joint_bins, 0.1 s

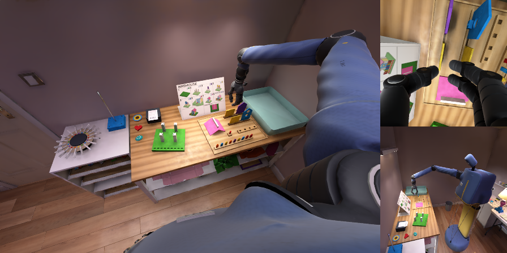R joints 95 58 -120 72 -66 10 -77, 795 -672 188, -1 0 -100, -100 -5 1, 18, tips 0 -21 176, 15 19 178, -15 20 178. Torso joints 862. Base. Head -22 50. Camera 129 -38 913, 59 -24 -77, -37 -93 0

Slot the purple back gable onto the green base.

127 129 128 117 128 133 123 31 128 128 128 128 128 128 128 128 128 128 128 128 128 128 128
